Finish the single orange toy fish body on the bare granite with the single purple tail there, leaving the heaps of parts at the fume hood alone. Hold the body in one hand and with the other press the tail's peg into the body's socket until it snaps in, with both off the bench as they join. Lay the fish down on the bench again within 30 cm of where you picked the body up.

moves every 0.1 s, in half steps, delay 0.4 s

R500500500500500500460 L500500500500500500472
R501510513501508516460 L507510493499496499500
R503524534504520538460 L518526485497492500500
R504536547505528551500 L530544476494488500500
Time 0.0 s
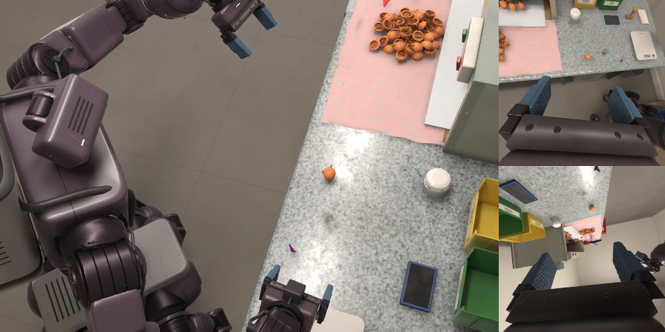C561 R503762327529565570408498539094e436781247 L484751467559567456444496417094e393772516

R504538550505532554460 L536552470493484499500
R503538545504532555460 L538558465493482499500
R503540542503532557500 L541564459493482499500
R503542542500534557500 L544570456494484497500
R503542540497536554500e544502521 L543570455494486494500
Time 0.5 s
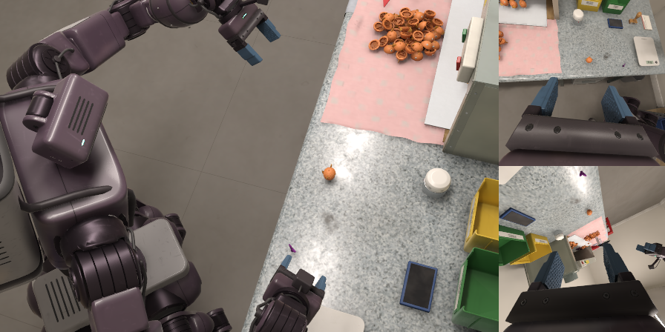C561 R504768335520570569419472552059e442778247 L489758464563566458450493414067e395776513

R501544538495536552500 L540568452496486493500
R501546535494536554500 L538568451497488494500
R503546534491536554500 L540570449499490493500
R501548533488536551500 L537570449499492493500
R501550530487538549500 L534568446500494492500
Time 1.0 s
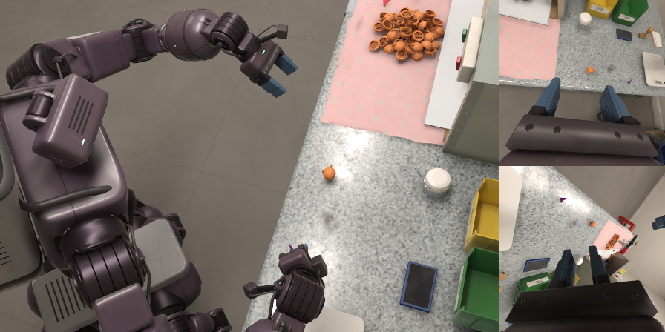C561 R504779346504576565463441572026e454776251 L500775452570562464463489408066e399788503

R501550527486538551500 L533568445500496492500
R501552524484538549500e522522531 L530568448503498492500
R500552523481538547500e518524533 L527562451503500492500
R498554521479540547500e518524533 L524556453503502492500
R500556520477540545500e517522531 L521550456504502493500
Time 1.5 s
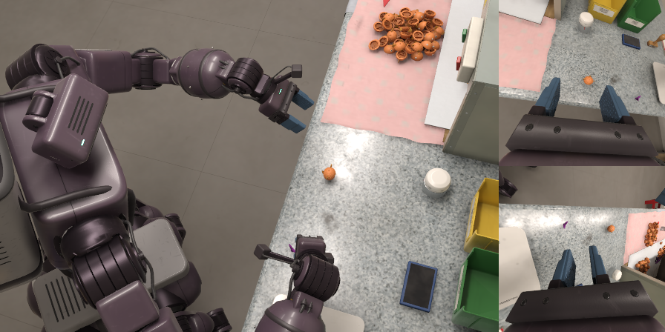C561 R504792355487580558519444581026e464779258 L511794438577556469469491405066e402800489

R501558518476538547500e515522533 L517546460504502493500
R501556516474538545500e513522533 L516538465504504493500
R497542511480528531500 L509526475
R499520504490512513500
hold
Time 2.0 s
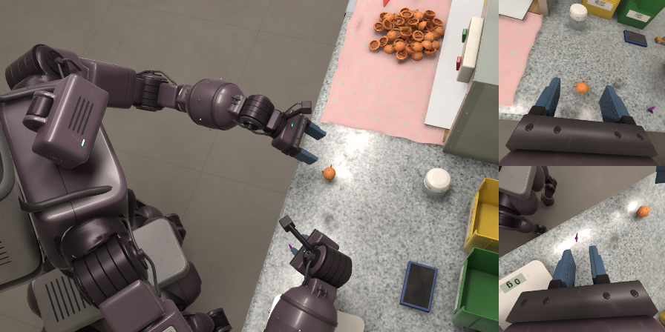C561 R504807361471582550566479572026e469785266 L518809426580552470468496405066e404807476

R500498500500500500500
hold
R494512506 L506512500
R486528514501502499500 L513528499499498499500
R480540523 L517538494
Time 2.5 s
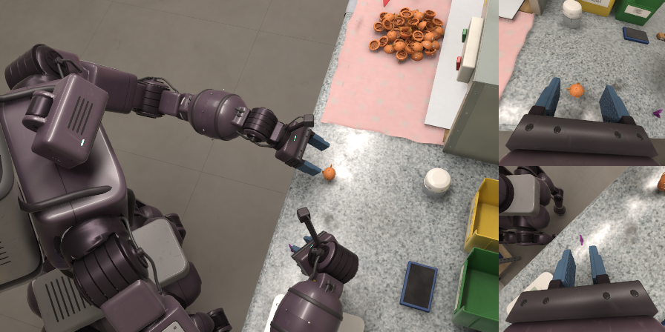C561 R504814363464581546579500561026e471788271 L519814421581550470466498406066e405809472

R479544524 L517540494
R482542521500502500500 L516536496500498500500
R483538517 L513534499
R487534515 L510530499
R491532511 L509526497
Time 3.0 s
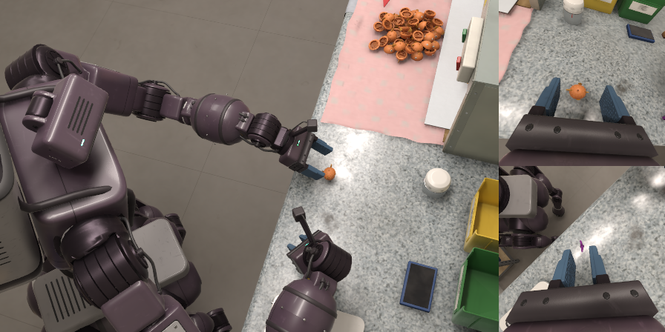C561 R501821366465581547580500561026e469791273 L522820421582550470467498406066e405810469

R494526508 L507522496
R494520506 L506516497
R497514503 L503512500
L501506501
hold
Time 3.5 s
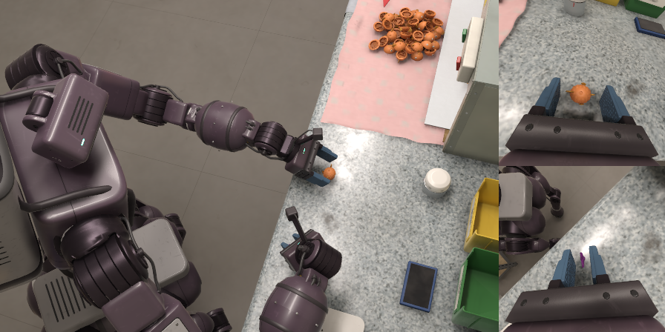C561 R497830370465581547580500560026e466796276 L525828420582550471468497405066e407810466

hold
hold
R500502503
R500502503500500500474 L500500500500500500460
R499502501 L500500500500500500460
L500500500500500500460
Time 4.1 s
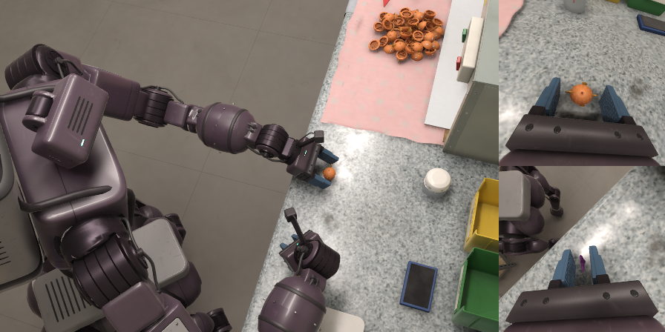C561 R497833371465581547580500560026e466797277 L526830420582550471468498405066e407810465

hold
L500500500500500500460
L500500500500500500460
R500498500 L500498500500500500490
R500482500 L500492500500500500490
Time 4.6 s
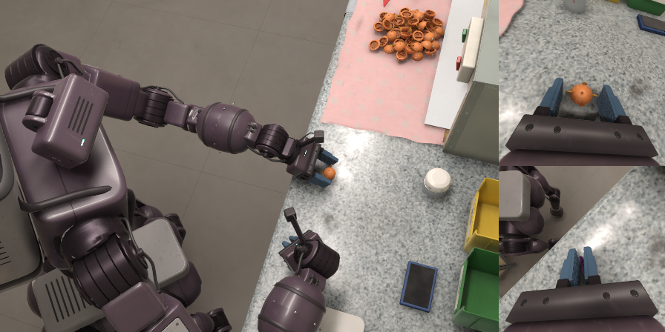C561 R497833371465581547580500560005e465797277 L526830420582550471468498405051e407810465

R501462501 L500486500500500500490
R507444507 L500482500
R514438514501496501500 L500480500
R532442533501490501500 L500478500
R546448550499486501500e565490563 L499474499
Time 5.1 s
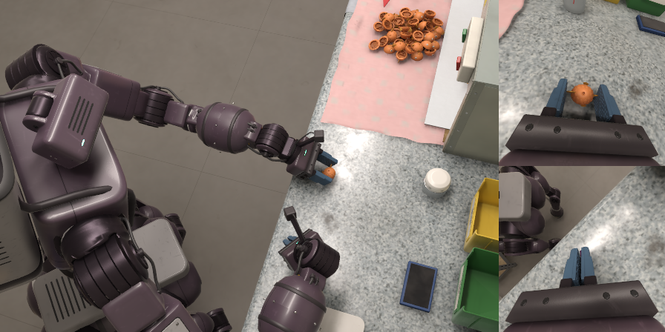C561 R497830371465581547580500560004e466797277 L526829420582550471468497405047e407810465

R556454560499482501500e569488578 L497474497501504501500
R560458561500482500500e570482582 L496472493503508503500
R563458564501482499500e567476582 L493474490504510504500
R562460565500482497500e562472585 L489478489506512503500
R562460563499482499500e558468587 L490478490506514503500
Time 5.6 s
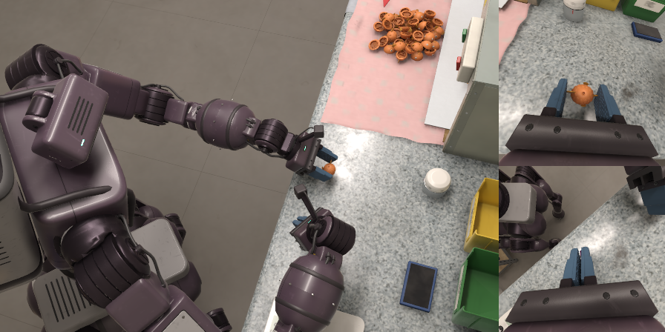C561 R505815380461581544575500566004e477793284 L525823420582550471468498405047e408810466

R559462560500484500500 L489482489507514504500
R551466560500486500500 L487488487507512504500
R536470557501486499500 L489486489506512503500
R508484551500490497500 L489486489506512503500
R484500544 L490488490506512506500
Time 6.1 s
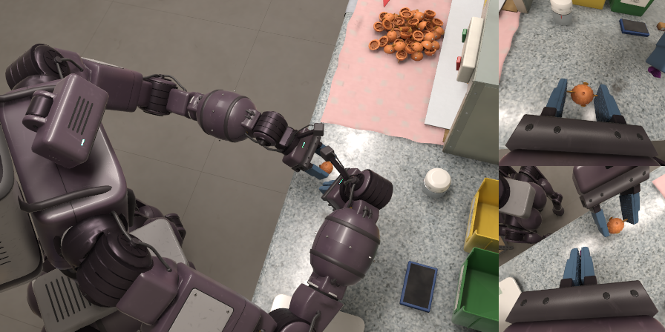C561 R521804396454581537563500578004e494786307 L523816417577554465458501409047e411806471

R472508534500498500500 L490490490504512504500
R470508524 L493490493504510501500
R480506511 L496494496
R493502504
hold
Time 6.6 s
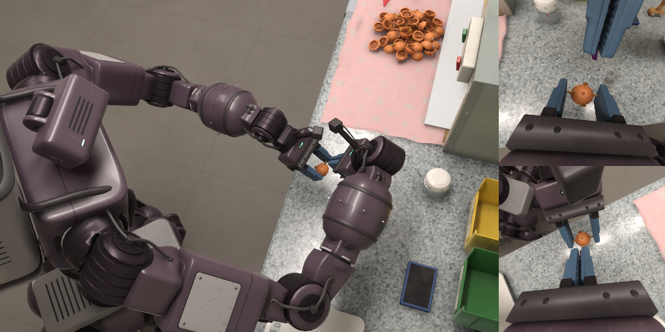C561 R525800410451581533556500583004e501780323 L520813414570559460448504415047e414802476

R500500500
R500500500501500501500
R496502499507500513500
R492506500515500524500
R489508500518500530500
R489510500518498530500
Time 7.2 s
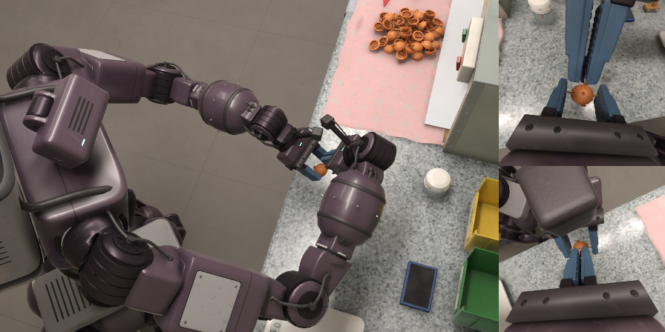C561 R522801413451581532555500583004e501781325 L519812413569560459445505417047e415800477

R487510501515498524500
R489512503511500517500
R491512503
R494510503
hold
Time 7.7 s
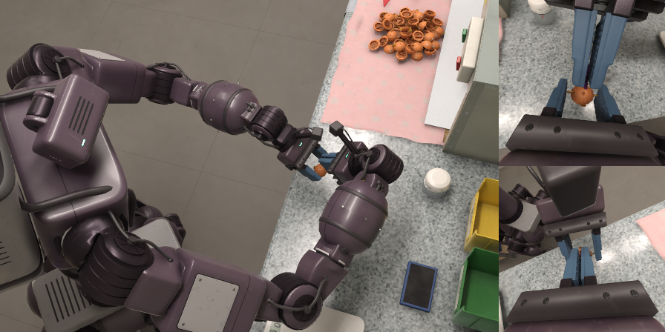C561 R520803413436565541555501584004e497786325 L519812413569560459445505416047e415800477

R499502501
hold
hold
R499504501e494506506
R499508501
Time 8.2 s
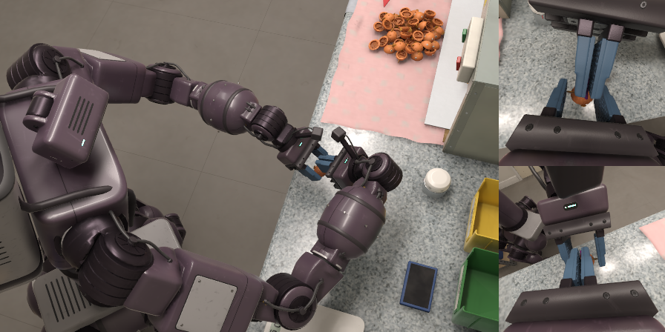C561 R517805413431558544555501584004e495789326 L519812413569560459445505416047e415800477

R499508501 L499500499
R500506500
hold
R499504501 L500498500
R499504501 L500498500500500500500
R497506503
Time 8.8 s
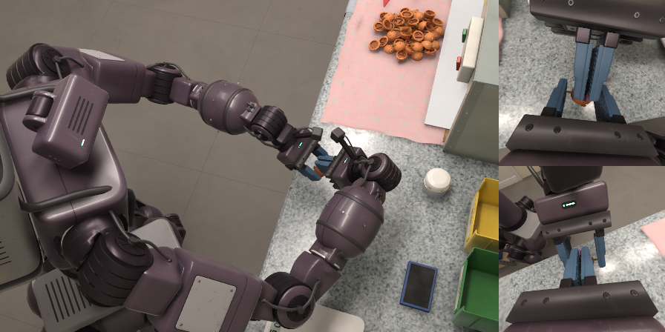C561 R517807414431558544555501584004e494790327 L519812413569560459445505416047e415800477

R499508501
R500510500
hold
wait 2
R497504500
R497502500
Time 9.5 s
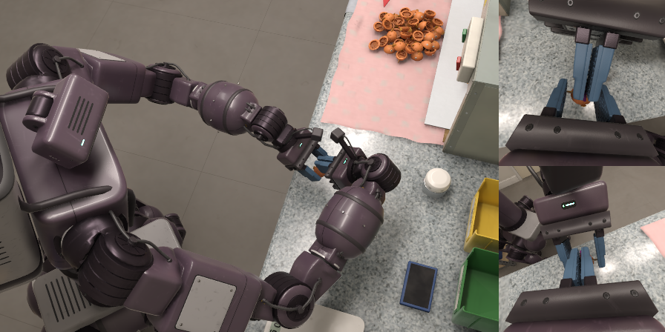C561 R517807414431557544554500584004e494790327 L519813413569560459445505416047e415800477

R497500500
hold
hold
hold
hold
R497502500
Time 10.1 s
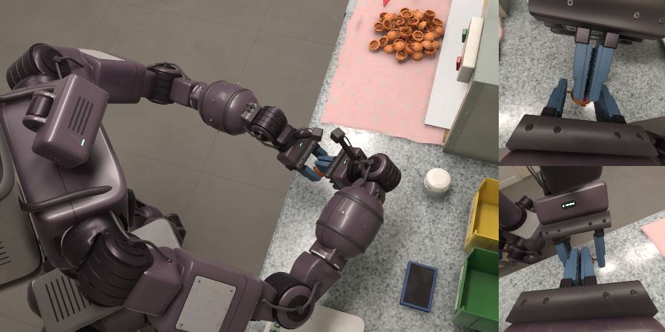C561 R517807414431558544555500584004e494790327 L519812413569560459445505416047e415800477

hold
R499502499
R499500499
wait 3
R500504500
R500508500
R500508500
R501508499
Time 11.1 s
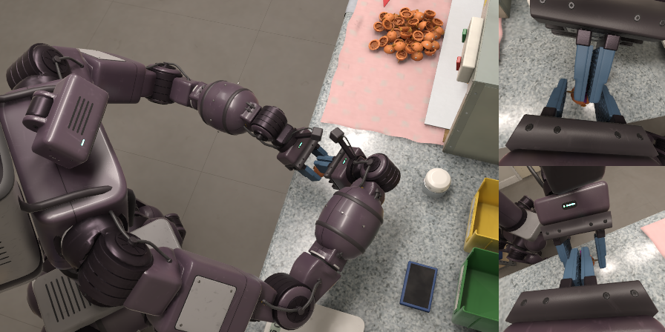C561 R517807413431558544555500584004e494790326 L519812413569560459445505417047e415800477

hold
R499506499
hold
hold
hold
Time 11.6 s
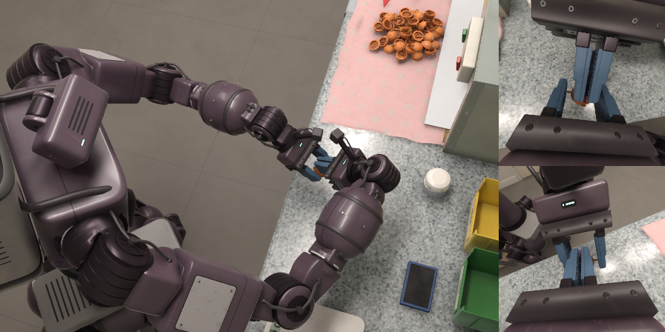C561 R517808414431557545554500584004e494790327 L519813413569560459445505416047e415800477

R500502500
R500498500499500501510
R500498500499500501506
hold
R500502500
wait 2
R501498499
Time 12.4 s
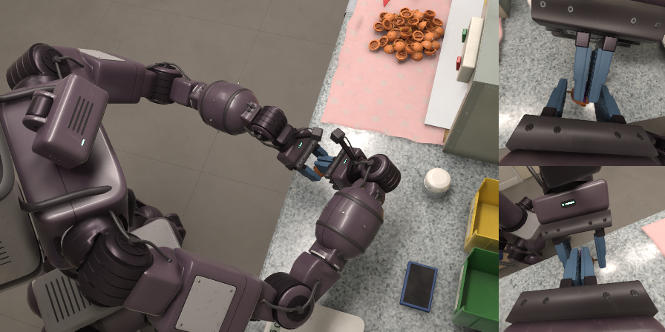C561 R517807414431557544555501584004e494790327 L519812413569560459445505416047e415800477

R514488492
R528476483
R541466473
R550464468e531456483 L501502501
R555466465e533452482 L511514511493498499500
R555472462500500500517e528454486 L520526520486494497500
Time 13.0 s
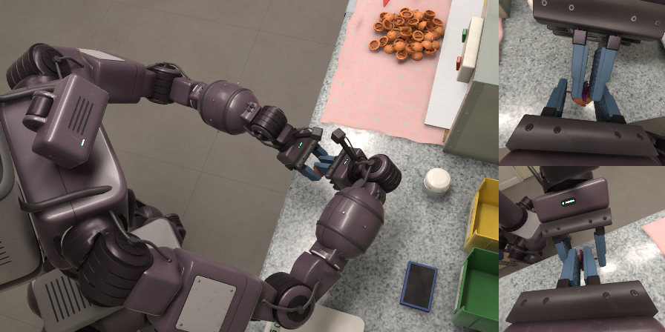C561 R518807413431557544555501584009e495790326 L519812413569560459445505416047e415800477

R550482468e523462492 L524538524482494496500
R541482473e521464493 L524540524482494496500
R521492485 L517544520486496497500
R507496496 L510544513492496497500
R500500500 L506538506
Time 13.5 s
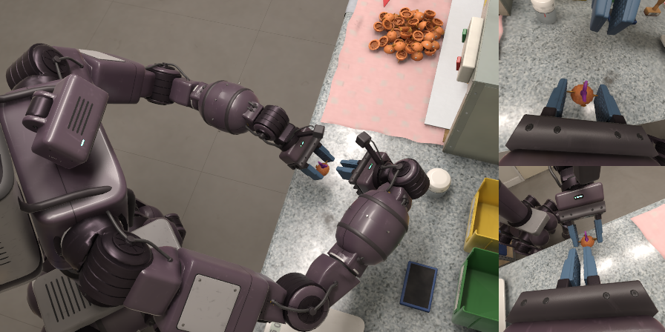C561 R531798404431557544555501584009e502779323 L521815415570557457447502415047e414801477

L503532503
L501524501
L500520500500500500500
L500510500
hold
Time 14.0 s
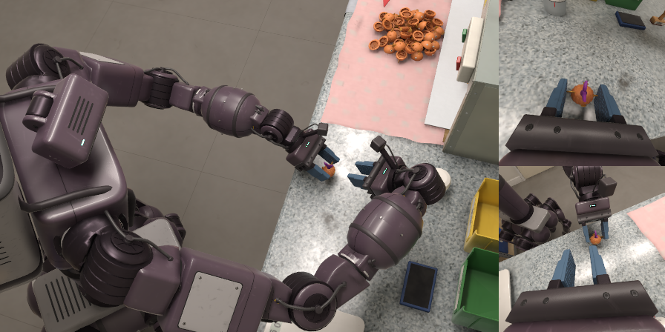C561 R537796401431557544555501584026e505774322 L526826420573550454450494414047e412803475

hold
L500500500500500500519
hold
hold
hold
hold
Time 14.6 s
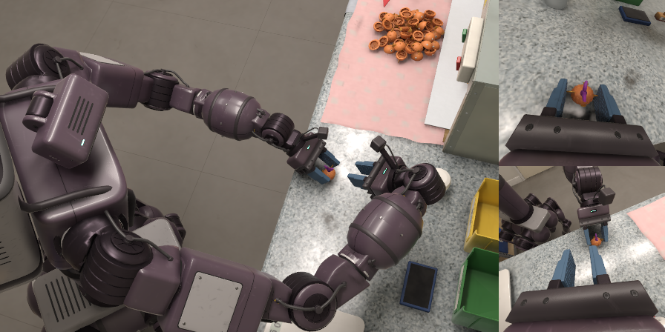C561 R537796401431557544555501584026e505774322 L526830420573550454450494414047e412804474

hold
L491494506
L476484515
R500500500 L460470525
L453458529
L456448529
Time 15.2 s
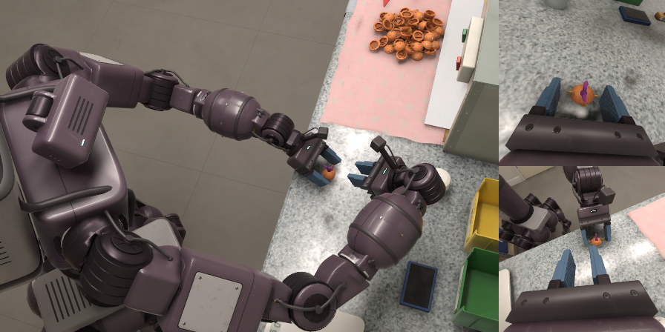C561 R537796401431557544555501584026e505774322 L526830420573550454450494414066e412804474

L463444525
L469446520
L474454514e486486531
L484466510e491488523
L494482506
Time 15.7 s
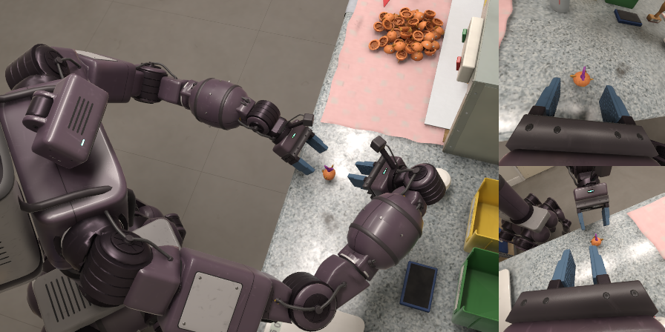C561 R537796401431557544555501584026e504774322 L516821426573550454450494414066e403804482

hold
hold
hold
L500500500
hold
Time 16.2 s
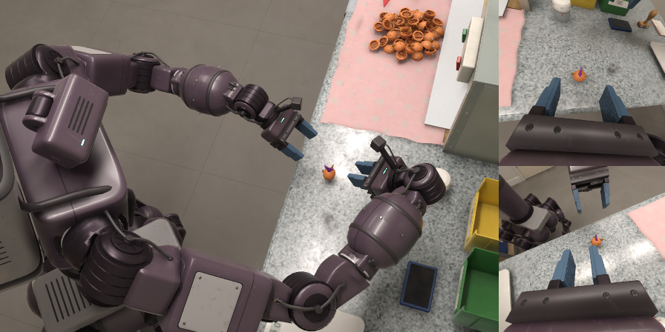C561 R537796401431557544555501584026e504774322 L510811430573550454450494414066e399802488

hold
hold
hold
hold
hold
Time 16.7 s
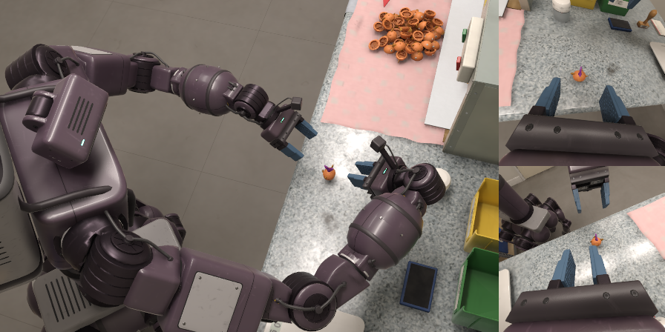C561 R537796401431557544555501584026e504774322 L510811430573550454450494414066e399802488

hold
hold
hold
hold
hold
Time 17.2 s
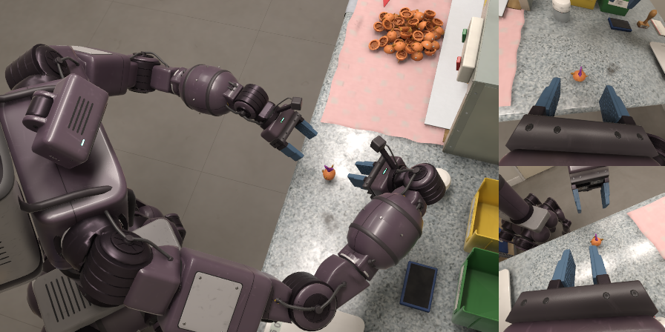C561 R537796401431557544555501584026e504774322 L510811430573550454450494414066e399802488

done
